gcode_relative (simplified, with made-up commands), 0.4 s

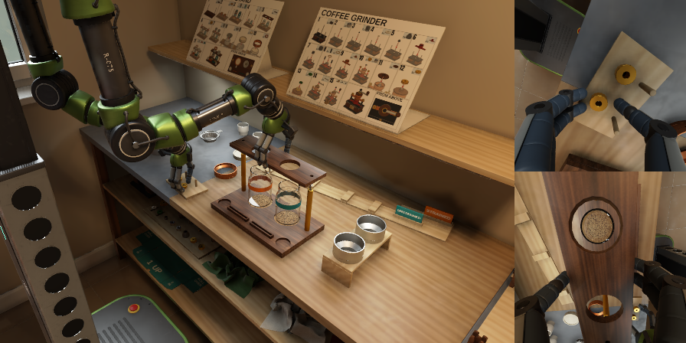R 511 -314 1037, 0 0 -100, -100 1 0, 83, tips 0 -50 145, 12 51 146, -12 51 146. L 376 1 848, 0 0 -100, 93 38 0, 38, tips 0 28 145, 12 -27 147, -12 -27 147. Base. Camera -247 -1043 1623, 58 62 -52, 73 -68 0

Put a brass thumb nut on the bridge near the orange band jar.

T1 G91 G1 X0.1 Y-0.6 Z-4.3 A0.0 B0.0 C0.0 S68.4
